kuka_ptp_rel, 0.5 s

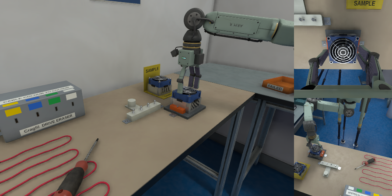R joints 67 102 -81 99 -77 97 29, 709 -137 897, 0 0 -100, 9 -100 0, 83. Torso joints 591. Base. Camera 314 400 1128, 71 -59 -40, -64 -77 1

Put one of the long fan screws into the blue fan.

PTP_REL {A1 -3.78, A2 2.06, A3 0.97, A4 -3.27, A5 1.71, A6 1.38, A7 1.11}
GRIP(25.1)
